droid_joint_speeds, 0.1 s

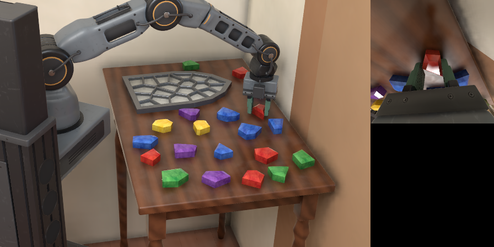R joints 50 61 61 0 57 -57, 447 -455 804, 0 -1 -100, 13 -99 1, 39. Torso joints 460. Base. Camera -1126 -833 1680, 81 31 -50, 38 -93 3

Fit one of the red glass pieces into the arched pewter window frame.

[0.00, -0.09, 0.02, 0.00, 0.07, 0.00, 0.67, 0.000, 0.000, 0.000, 0.00]
